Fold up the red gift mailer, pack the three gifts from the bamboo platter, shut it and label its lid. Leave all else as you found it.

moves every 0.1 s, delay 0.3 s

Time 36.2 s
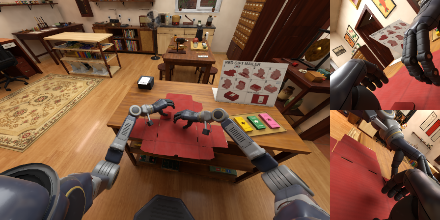C545 R524636354467593516416463541048t515517625i521580625m504580625r488580622l473582609e600608271 L509629378556577533434564462053t515489625i521420625m504420625r488420622l473418609e440628284

L491485465498497504500
L493496452497495504500
Rt499480498 L494503444497494504500
L494506440498494504500
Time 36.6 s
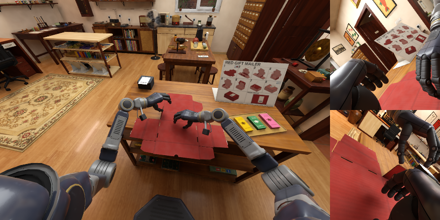C545 R524636354467593516416463541049t515516625i521580625m504580625r488580622l473582609e601608271 L501614369551580532432560459052t515487625i521420625m504420625r488420622l473418609e436628281

L494507439498494503500
L495509439497494502500
Rt500482500 L496512441497495502500
Rt500483500 L497515443
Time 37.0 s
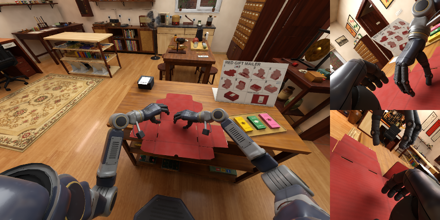C545 R524636354467593516416463541049t515515623i521580625m504580625r488580622l473582609e601608271 L498616344544583534434556450051t515486625i521420625m504420625r488420622l473418609e445636257

Rt501484499 L502521447499499501500e538474421
Rt501485499 L512530453e517465421
Rt501486500 L518540463e500464435
Rt501487500 L517549481
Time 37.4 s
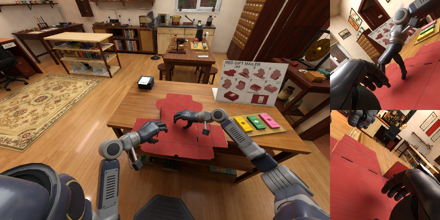C545 R524636354467593516416463541049t515515623i521580625m504580625r488580622l473582609e600609271 L496621322541584535436554445051t515486625i521420625m504420625r488420622l473418609e458633232

Rt502488500 L513546500
Rt502489500 L508528517
Rt502490501 L504510522
L501502514
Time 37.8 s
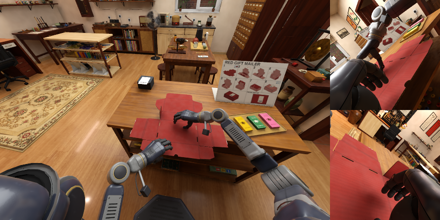C545 R524637355467593516416463541048t515516621i521580625m504580625r488580622l473582609e600609271 L503641310541585535436553445051t515486625i521420625m504420625r488420622l473418609e461620205

Rt502491502
hold
Rt502491502
Rt502492501 Lt499499499
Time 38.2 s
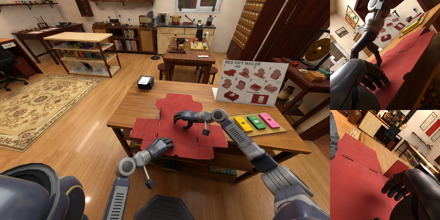C545 R525637354467593516416463541048t516517620i521580625m504580625r488580622l473582609e600609271 L505643316541585534435553445051t516487625i521420625m504420625r488420622l473418609e460624211

Lt499498499
Rt502493502
L499500501
Rt502494502 Lt499499500
Rt502494502
hold
Rt501493502 L499499500
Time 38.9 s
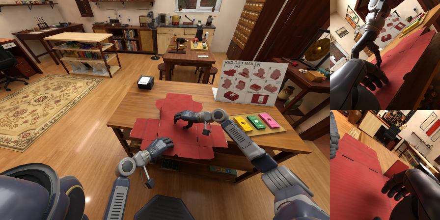C545 R525637355467593516416463541046t516519621i521580625m504580625r488580622l473582609e600609271 L505643316541585534436553445050t515486624i521420625m504420625r488420622l473418609e460624211

Rt501492503 L499488500
L499474501
Rt501491503 L500467505
L501466510t498498500
Rt501489502 L502469518
Rt501488502 L502474525t498494500
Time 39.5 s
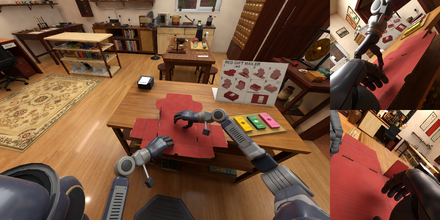C545 R525637355467593517416463541045t516520622i521580625m504580625r488580622l473582609e600609271 L504636317541585534436553445052t515488624i521420625m504420625r488420622l473418609e459626214

Rt502487502 L503481531
Rt502486502 L504488534t498492500
Rt503485502 L504496534t498490500
Rt503484501 L504503532t498490500
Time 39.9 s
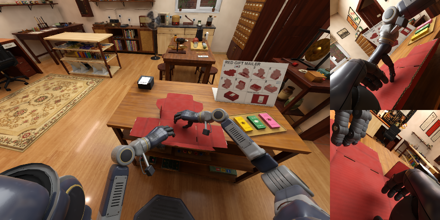C545 R525637355467593517416463541044t515520623i521580625m504580625r488580622l473582609e600609271 L506624325541585534436553445055t515491624i521420625m504420625r488420622l473418609e453634234

Rt503483501 L503508526t498490500
L503510520
Rt504482501 L502509512t497491499
Rt504481501
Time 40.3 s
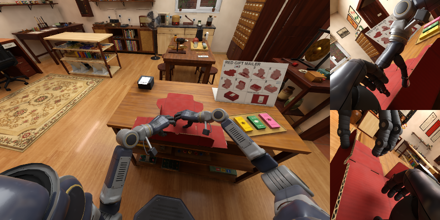C545 R525636355467593517416463541045t514520624i521580625m504580625r488580622l473582609e600609271 L508623339541585534435553445052t516488625i521420625m504420625r488420622l473418609e448636250

Rt504480501 Lt497495499
Lt497497499
Rt504479500 L499502500t497499499
Rt505478500 L494497486
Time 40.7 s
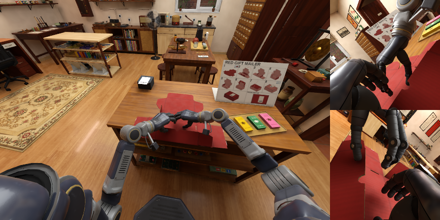C545 R525636355467593517416463541045t514519624i521580625m504580625r488580622l473582609e600609271 L508625343541585534436553445046t515481625i521420625m504420625r488420622l473418609e448636252

L486491468t497501500
Rt504477500 L476496462499496502500t498503500
L467507467496492504500t499504500
L462512479494488505500t500503500e523490462
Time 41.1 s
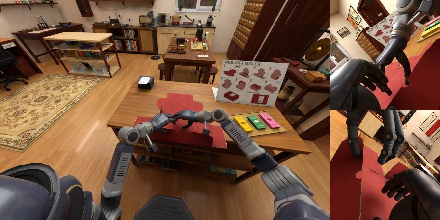C545 R525636355467593517416463541046t515519624i521580625m504580625r488580622l473582609e600609271 L505623336541585534436553445045t514480624i521420625m504420625r488420622l473418609e450636244

Rt504476499 L459511491493486506500t502503500e518492479
Rt505476499 L460508499493486506500
Rt505476499 L464506503493488505500
L477499513495492504500
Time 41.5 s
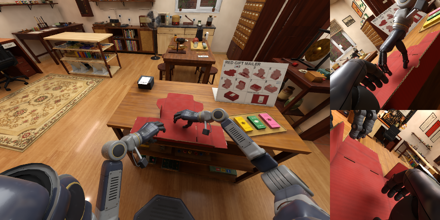C545 R524636355467593517416463540047t515518624i521580625m504580625r488580622l473582609e600609271 L489626327529589535443545431049t513484624i521420625m504420625r488420622l473418609e459632229

L492492525
Rt505478499 L505491531
L514492531
Rt506480499 L523496525t500499501
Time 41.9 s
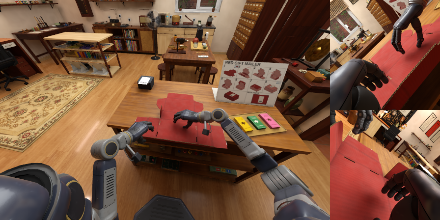C545 R524636355467593517416463540048t515517623i521580625m504580625r488580622l473582609e600609271 L479626333520593531450537422051t515486624i521420625m504420625r488420622l473418609e455635238

Rt506481500 L531499518t501497501
Rt506482500 L534501505
Rt505483500 L534503493t502496500
Rt505484500 L530505483
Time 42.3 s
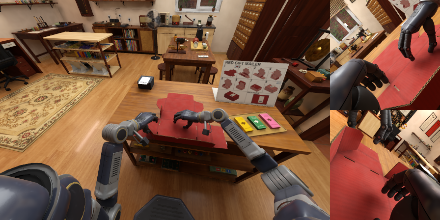C545 R525637355467593517416463540048t515516622i521580625m504580625r488580622l473582609e600609271 L488624344520593531450537422053t513488624i521420625m504420625r488420622l473418609e447636253

Rt505485500 L524506477t503497500
Rt504487500 L516508476
Rt504486500 L510509480t503499500
L505506488t502501500
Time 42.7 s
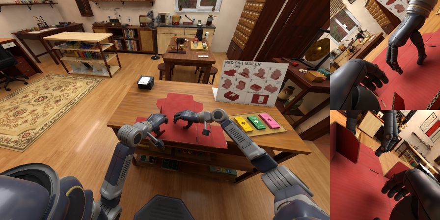C545 R525637354467593517416463540048t515517621i521580625m504580625r488580622l473582609e600609271 L499625340520593531449537422050t514485624i521420625m504420625r488420622l473418609e447636252

Rt504486501 L501502495
Lt501502500
Lt501503500
Rt503486501
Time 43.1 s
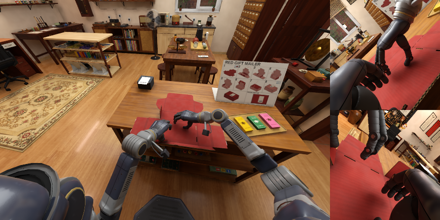C545 R524637354467593517416463540047t515517620i521580625m504580625r488580622l473582609e600609270 L503628333520593531450537422048t516483624i521420625m504420625r488420622l473418609e449636241

Lt500503500
hold
Rt503487502 Lt499503500
hold
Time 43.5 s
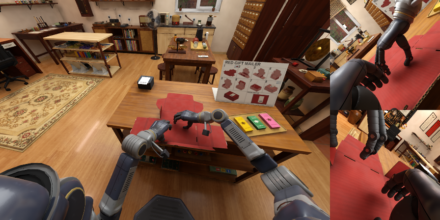C545 R524637354467593517416463540047t515517620i521580625m504580625r488580622l473582609e600609270 L503628333520593531450537422049t516484624i521420625m504420625r488420622l473418609e449636241

Lt499503500
R499506497 L499500501
R499489497 L496497510
R500468498 L491491521t499502500
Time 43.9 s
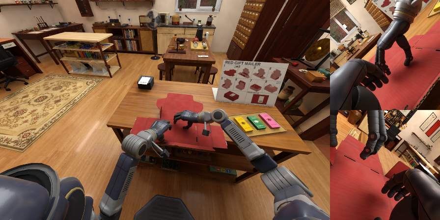C545 R524637354467593517416463540047t515517620i521580625m504580625r488580622l473582609e600609270 L503628333520593531450537422050t516486624i521420625m504420625r488420622l473418609e449636241

R512463503501502502500t500499501e511488502 L486475518t499501500
R526475506502505504500t498508502e511494492 L484460506t500499500
R542487508503507505500t497509502e510502483 L489461497501502500500
R553492511504509506500t498505502e507506480 L497473495500506500500
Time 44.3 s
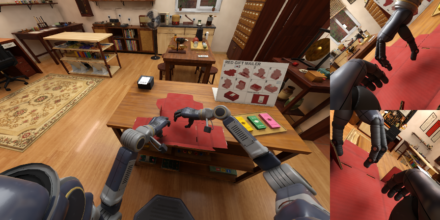C545 R526627354466593517417462541059t518506622i521580625m504580625r488580622l473582609e603605271 L499623339520593531450537422052t515488624i521420625m504420625r488420622l473418609e447636252

R558495514504511507500t499502501e505508481 L506488496500514500500t500499500
R559498515504511508500e502508484 L513498497500523500500
R558502516506512508500e498510486 L516504497500528500500
R556506516508513509500e494512488 L518505497500529500500
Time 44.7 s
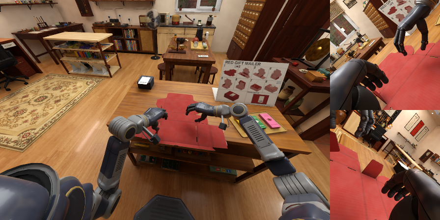C545 R544623359462589525425454548051t515514624i521580625m504580625r488580622l473582609e606607265 L497611338522593530444537426051t515487624i521420625m504420625r488420622l473418609e444635264

R545512512507511508500 L520506496500530499500
R531517508506508505500 L521507496500529499500e491490525
R512521505504505503500 L521510496500524499500
R498522502 L520515495500518499500
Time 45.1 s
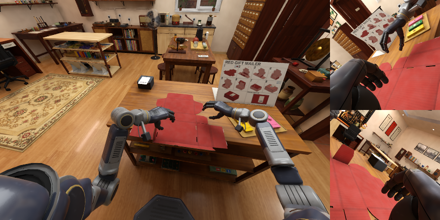C545 R571625367456579542444439556051t515514624i521580625m504580625r488580622l473582609e604612258 L506613336533593516416537460051t515486624i521420625m504420625r488420622l473418609e440631274

R494515500 L516530494500511500500
R497505499 L511546494500504500500
L506538494
hold
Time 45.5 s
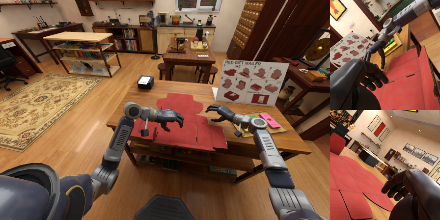C545 R574634369456576547448435556051t515514624i521580625m504580625r488580622l473582609e600616257 L515621334537593506408537485051t515486624i521420625m504420625r488420622l473418609e439630278

L499502499
hold
hold
hold
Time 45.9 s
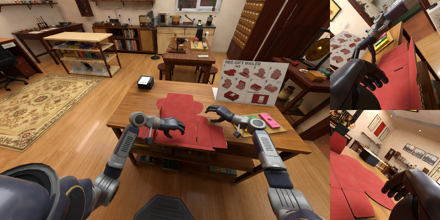C545 R574634369456576547448435556051t515514624i521580625m504580625r488580622l473582609e600616257 L517631333537593506408537485051t515486624i521420625m504420625r488420622l473418609e441632272

R499499499 L499498499
hold
hold
R499499499
hold
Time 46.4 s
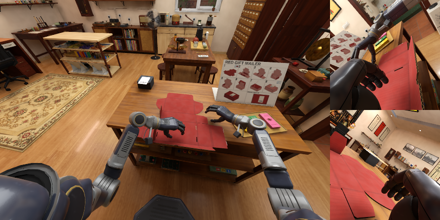C545 R574634369456576547448436556051t515514624i521580625m504580625r488580622l473582609e600616257 L517631333537593506408537485051t515486624i521420625m504420625r488420622l473418609e441632272

R499499499
L499503498
L499514498
L500520499
L500515500
L499508499
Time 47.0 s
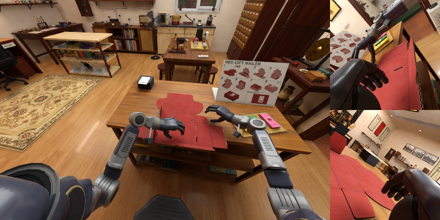C545 R573634369456576547448436556051t515514624i521580625m504580625r488580622l473582609e600616257 L516632333537593506408537485051t515486624i521420625m504420625r488420622l473418609e441632271

L499505499
R497499500
R491499501 L500502500
R485499501
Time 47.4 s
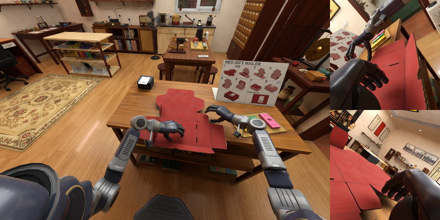C545 R573634369456576547448436556051t515514624i521580625m504580625r488580622l473582609e600616257 L517638333537593506408537485050t515485624i521420625m504420625r488420622l473418609e442634268

R483499501
R486499501 L499498499
R492499500e501498501 L499494499
L500491500
